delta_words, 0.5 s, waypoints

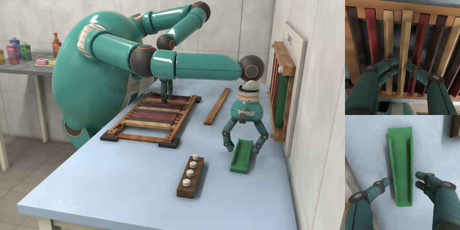R 213 426 868, 0 100 0, -95 0 31, 55, tips 0 -37 146, 12 35 147, -12 36 146. L -24 425 1298, 0 100 0, -21 0 -98, 11, tips 0 15 145, 12 -13 146, -12 -14 146. Base. Camera 458, 0 35 94, 100 -1 0

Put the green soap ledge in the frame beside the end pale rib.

R down 11t500501500i500500500m500499500 L right 0 close 11t500490496i500509497m500507497 B500500500
